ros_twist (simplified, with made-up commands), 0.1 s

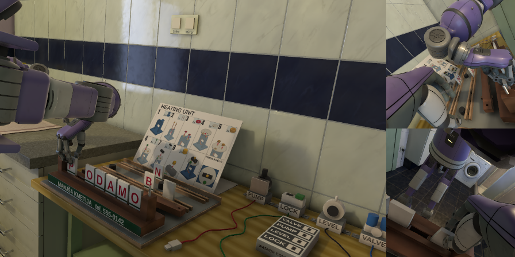R 423 155 104, 0 -2 -100, -100 6 0, 3, tips 15 35 124, 23 52 126, 6 54 125, -10 43 56. L 514 286 191, 15 -26 -95, -48 82 -30, 36, tips 15 -21 124, 24 -72 126, 7 -73 125, -10 -40 66. Base. Camera -95 -699 446, 79 58 -21, 61 -79 11

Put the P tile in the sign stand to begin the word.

right_twist: {linear: {x: 0.000, y: 0.000, z: 0.000}, angular: {x: 0.00, y: 0.00, z: 0.00}}
right_gripper: {position: 0.001}
right_thumb: {thumb_x: 0.000, thumb_y: -0.050, thumb_z: 0.010}
right_index: {index_x: 0.002, index_y: 0.031, index_z: 0.011}
right_middle: {middle_x: 0.001, middle_y: 0.030, middle_z: 0.010}
right_ring: {ring_x: 0.000, ring_y: 0.000, ring_z: 0.000}
left_twist: {linear: {x: 0.000, y: 0.000, z: 0.000}, angular: {x: 0.00, y: 0.00, z: 0.00}}
left_gripper: {position: 0.036}
left_thumb: {thumb_x: 0.000, thumb_y: 0.000, thumb_z: 0.000}
left_index: {index_x: 0.000, index_y: 0.000, index_z: 0.000}
left_middle: {middle_x: 0.000, middle_y: 0.000, middle_z: 0.000}
left_ring: {ring_x: 0.000, ring_y: 0.000, ring_z: 0.000}
cmd_vel: {linear: {x: 0.000, y: 0.000}, angular: {z: 0.00}}
